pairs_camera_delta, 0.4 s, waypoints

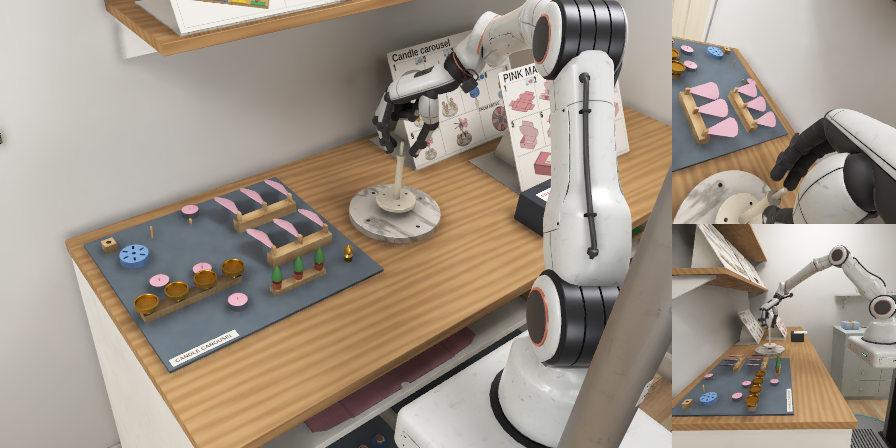R 144 -169 1412, -9 81 59, -94 -27 22, 30, tips 22 40 177, 33 92 178, 9 92 177, -14 57 90, -31 56 80. Base. Camera 898, 4 -80 -60

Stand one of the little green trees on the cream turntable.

position x=-16 y=-8 z=-34 rotation rx=-0.3 ry=+0.0 rz=+0.0 thumb thumb_x=+0 thumb_y=+0 thumb_z=+0 middle middle_x=+0 middle_y=+0 middle_z=+0 ring ring_x=+0 ring_y=+0 ring_z=+4 little little_x=+1 little_y=+0 little_z=+3 | base forward=+0 left=+0 turn_left=+0.0
